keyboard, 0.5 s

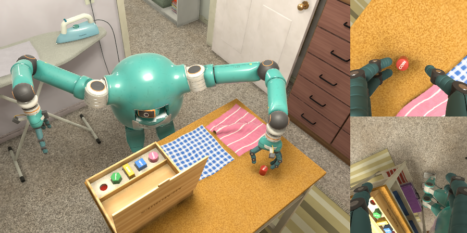R -538 961 754, 4 99 -10, -28 10 95, 126, tips 0 -75 146, 12 74 147, -12 74 147. L 370 1049 688, -5 99 -14, -97 -1 23, 58, tips 0 38 145, 12 -37 147, -12 -37 146. Base. Camera 1136, 0 74 67, 100 0 0

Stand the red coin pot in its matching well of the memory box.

L> d13 f1 e1
